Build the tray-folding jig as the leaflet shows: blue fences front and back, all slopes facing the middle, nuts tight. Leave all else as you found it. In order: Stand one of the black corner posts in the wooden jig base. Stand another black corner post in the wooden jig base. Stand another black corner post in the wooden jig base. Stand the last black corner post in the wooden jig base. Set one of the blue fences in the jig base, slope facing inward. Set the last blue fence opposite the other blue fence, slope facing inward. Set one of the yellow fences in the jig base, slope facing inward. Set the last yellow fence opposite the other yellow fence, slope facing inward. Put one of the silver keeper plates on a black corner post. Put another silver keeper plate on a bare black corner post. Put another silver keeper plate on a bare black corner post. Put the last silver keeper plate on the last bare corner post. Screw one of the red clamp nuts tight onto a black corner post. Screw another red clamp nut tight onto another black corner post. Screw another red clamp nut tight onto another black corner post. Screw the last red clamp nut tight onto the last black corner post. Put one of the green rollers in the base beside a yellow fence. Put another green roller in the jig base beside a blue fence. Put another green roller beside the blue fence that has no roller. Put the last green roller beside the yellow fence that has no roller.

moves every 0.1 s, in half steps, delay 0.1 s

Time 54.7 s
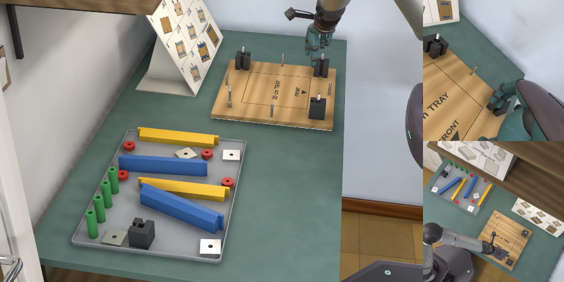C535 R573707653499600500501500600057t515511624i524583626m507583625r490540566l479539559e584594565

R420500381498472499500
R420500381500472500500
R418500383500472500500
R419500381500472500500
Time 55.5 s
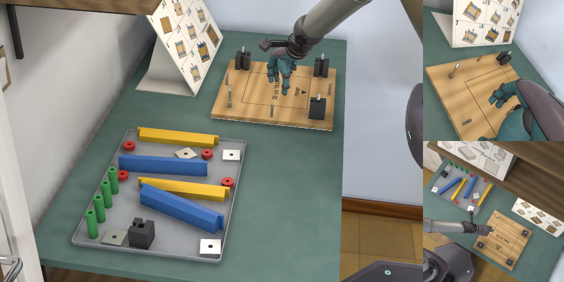C535 R545708612499600500469500595057t515511624i524583626m507583625r490540566l479539559e586594533

R420498383500472500500
R420498383500472500500
R420498383499472502500
R420500383497472501500
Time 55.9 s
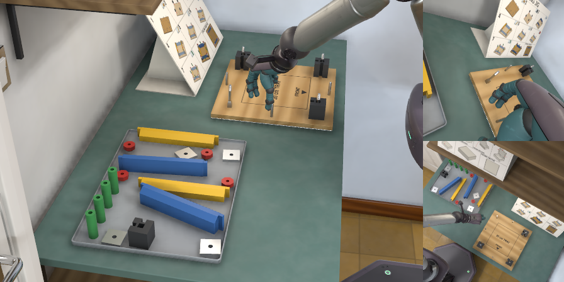C535 R531707592500600500454500589057t515511624i524583626m507583625r490540566l479539559e589596520

R420500383498472499500
R420500383500472500500
R420498383500472500500
R420498383499472502500
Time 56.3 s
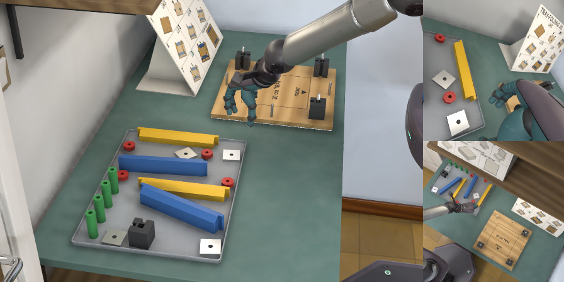C535 R519708575500600500441500581057t515511624i524583626m507583625r490540566l479539559e591600512

R420498383500472500500
R420498383500472500500
R420500383500472500500
R420498383499472502500
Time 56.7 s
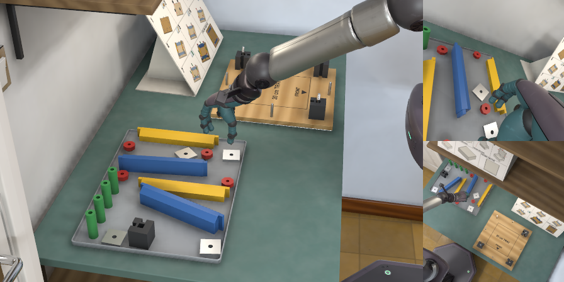C535 R503707552500600500428500569057t515511624i524583626m507583625r490540566l479539559e591604506

R420498383499472502500
R422498384499472502500
R420498383498472499500
R420498383498472499500
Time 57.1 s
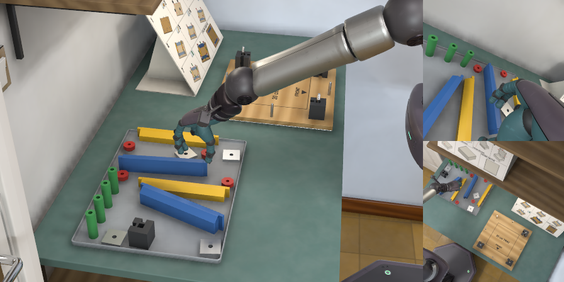C535 R489708532500600500417500556057t515511624i524583626m507583625r490540566l479539559e589610502

R420498383500472500500
R422498384499472502500
R422498384499472502500
R424510389499474502500
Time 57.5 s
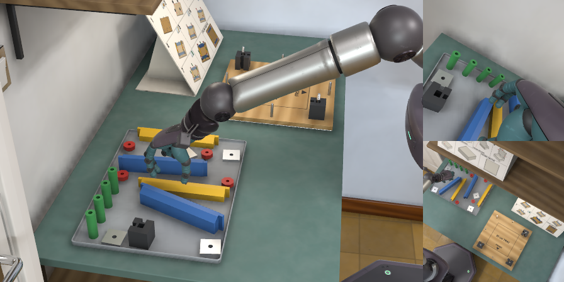C535 R475708512501600500409500542057t515511624i524583626m507583625r490540566l479539559e583617501

R429530395499476502500
R444554417498480499500
R463568447
R484560473497492501500
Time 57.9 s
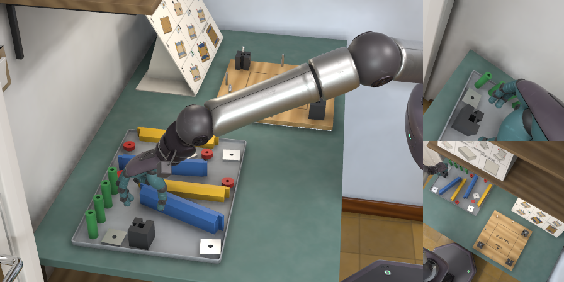C535 R464712496500600501405500530057t515511624i524583626m507583625r490540566l479539559e575631502

R496538492
R501514498
hold
hold
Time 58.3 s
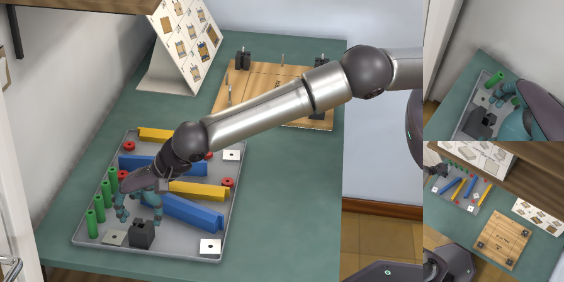C535 R462720493500600500404500527057t515511624i524583626m507583625r490540566l479539559e572637503

hold
hold
hold
R503496503
R505496504
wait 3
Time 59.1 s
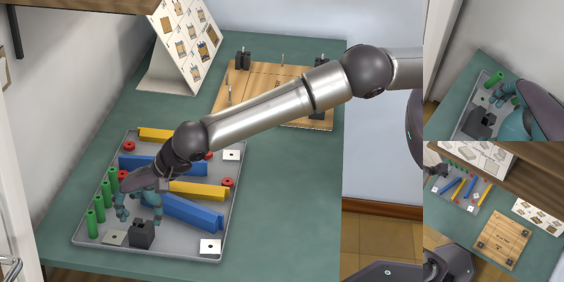C535 R462720493500600500404500527057t515511624i524583626m507583625r490540566l479539559e572637503

hold
R501506503502502501500
R499518502
R499528502
R501534503
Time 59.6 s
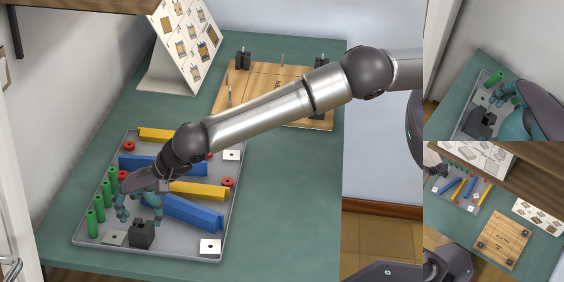C535 R462721493500600500404500528057t515511624i524583626m507583625r490540566l479539559e572638502

R503532503
R504528501
hold
R502508501
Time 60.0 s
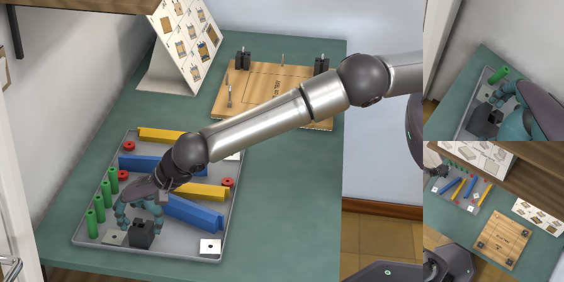C535 R462727493500600501404500528057t515511624i524583626m507583625r490540566l479539559e571642502

hold
hold
hold
Rt500512500i500489500m500488500
hold
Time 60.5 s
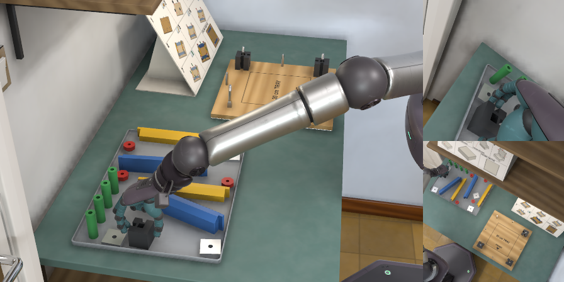C535 R462728493500600501404500528057t515511624i524583626m507583625r490540566l479539559e571643502

Rt500511500i500488500m500488500
Rt500500499i499498499m500498499
Rt501511498i499494499m499496498r500500499l500500499
Rt502523494i498490497m499491496r500500497l501500497
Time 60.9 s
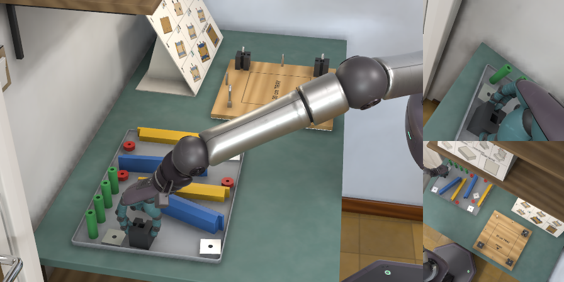C535 R462728493500600501404500528041t515517625i524573626m507573626r490540566l479539559e571643502

Rt502530492i499487497m499488496
Rr500500497
R501482503t502529492i499484496m500486496r500500497l501501497
R501454503
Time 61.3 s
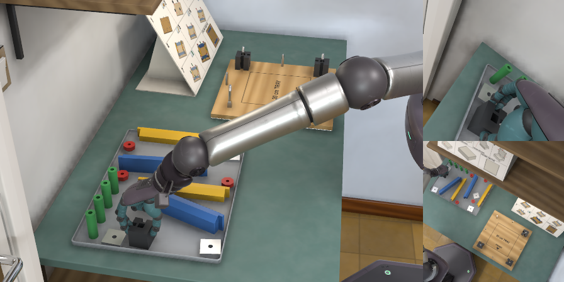C535 R462728493500600501404500528038t515520624i524573625m506573625r490540563l479539557e571643502

R504420506r500500497e513458498
R507390509500502500500i498485497r500500497l500500498
R512376525500508500500
R520376547500516500500
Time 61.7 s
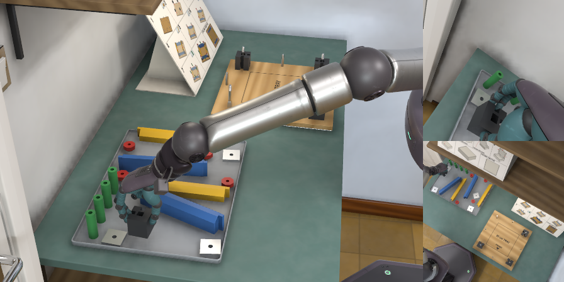C535 R462720494500600500404500528038t515519624i524572625m507573625r490540560l479540554e573637502

R531400576500524500500r500501498l500501499
R541436601500532500500
R549468621500536500500
R552488630500540500500t503529492r499501499l500501499
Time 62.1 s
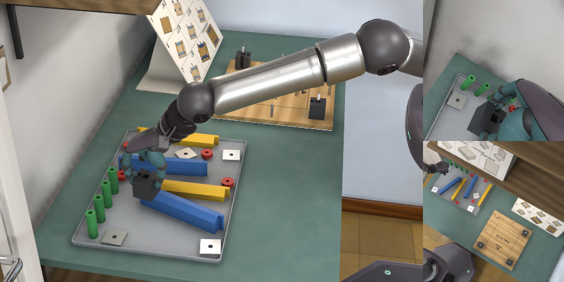C535 R465702502500600500407500537038t515519624i524573626m507573625r491540558l479540552e578623503

R553494633500542500500
R553498633501542498500
R553498633501542498500r500502499
R553498633500542500500
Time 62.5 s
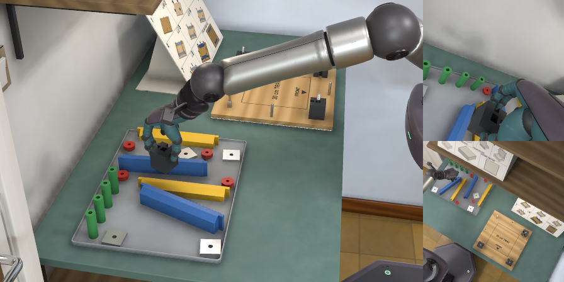C535 R474699526500600500420500560038t515519624i524572626m507573625r490541556l478541551e582617504

R555498633500542500500e500492506
R555498633500542500500
R553496633500542500500
R553498633500542500500
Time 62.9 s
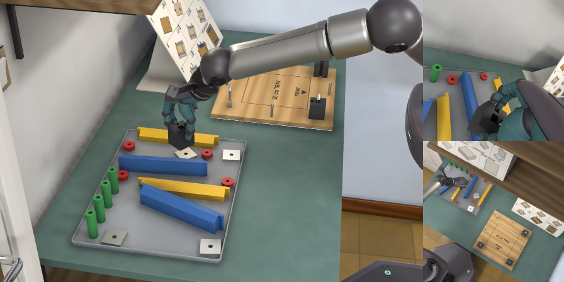C535 R483699549500600500437500578038t515519624i524572626m507573625r490543556l478541551e582614505

R553498633500542500500
R553498633501542498500
R553498633501542498500
R553498633500542500500
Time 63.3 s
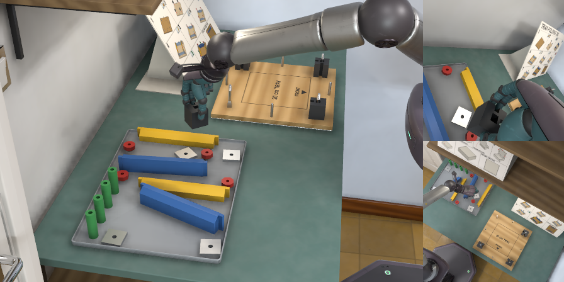C535 R492699571500600500458500591038t515519624i524572626m507573625r490543556l478541551e579614510

R553498633500542500500
R555498633502542501500
R553498633502542501500
R554498631500542500500
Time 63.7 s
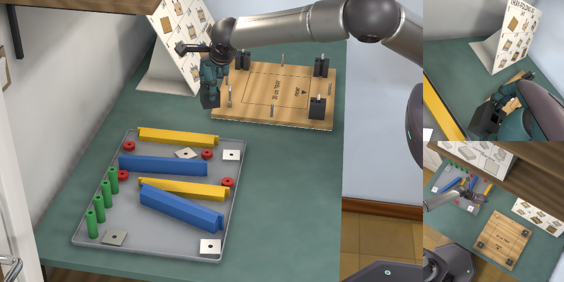C535 R500699593500600500482500598038t515519624i524572626m507573625r490543556l478541551e574615517

R554498631500542500500e460526560
R554500631500540500500
R547510616500536500500
R536524591500528500500
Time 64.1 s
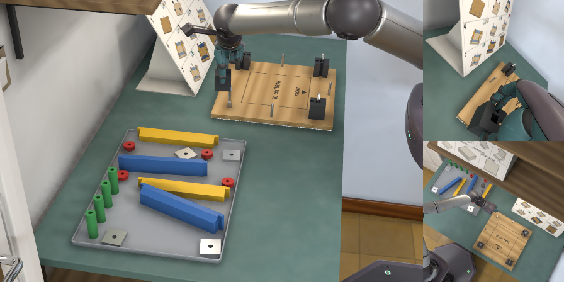C535 R509699616500600500506500600038t515519624i524572626m507573625r490543556l478541551e568618527

R526528560500518500500
R515520531
hold
hold
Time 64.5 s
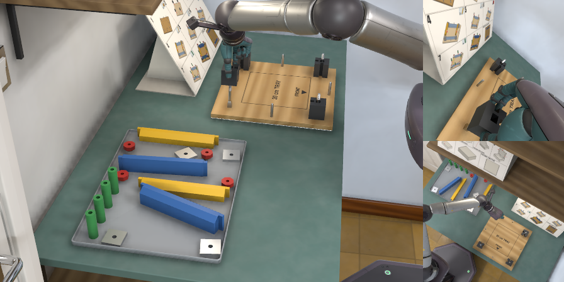C535 R514704628500600500519500598038t515519624i524572626m507573625r490543556l478541551e563623534

hold
hold
hold
R500500500
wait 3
R502502501500502500500
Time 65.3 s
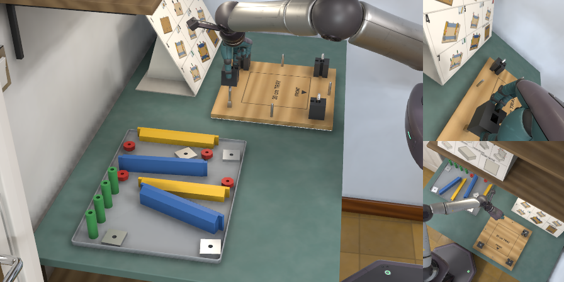C535 R513704628500600500519500598038t515519624i524572626m507573625r490543556l478541551e563623534

R504508501
R504524501
R504540501
R502554501
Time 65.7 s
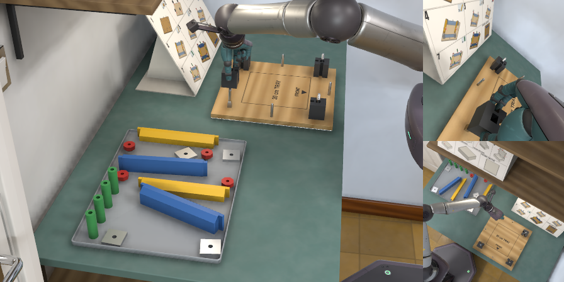C535 R514706628500600500520500598038t515519624i524572626m507573625r490543556l478541551e562624535

R502558501
R502556501
R502550501
R502544501
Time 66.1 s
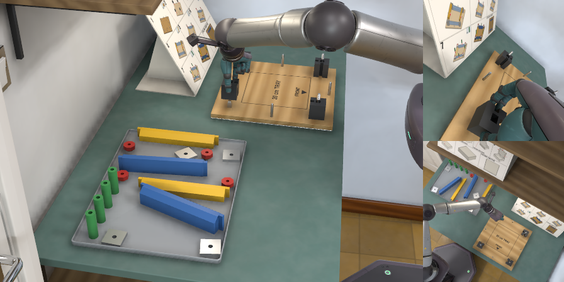C535 R514716628500600500520500598038t515519624i524572626m507573625r490543556l478541551e560629535

R502538501
R504532501
R502526501
R502518501
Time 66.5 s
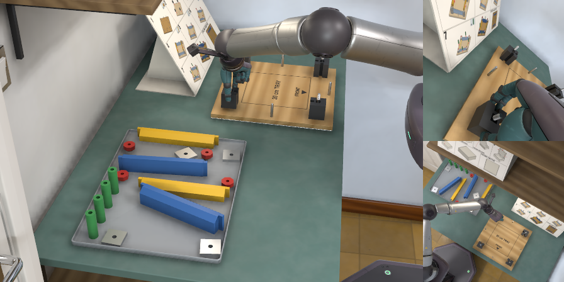C535 R514723628500600500520500598038t515519624i524572626m507573625r490543556l478541551e559633536

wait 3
Rt502515497i499492498m499493498
Rt501500500i500499500m500499500
Rt500498500i500502500m500502500
Rt500496500i500504500m500504500
